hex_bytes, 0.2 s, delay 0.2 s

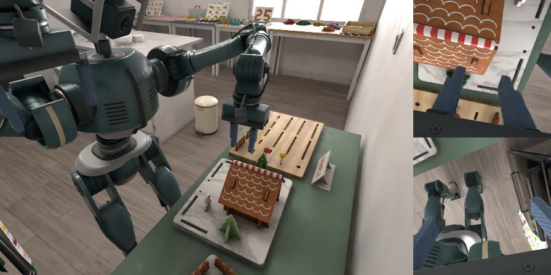R -259 180 363, 0 100 0, -64 0 -77, 110. L 93 374 526, -1 100 -1, -87 0 50, 40. Base. Camera 573, -1 55 83, 100 1 0

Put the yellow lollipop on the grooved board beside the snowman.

8008008008008008000005E671D8777F47F6815A27800800800
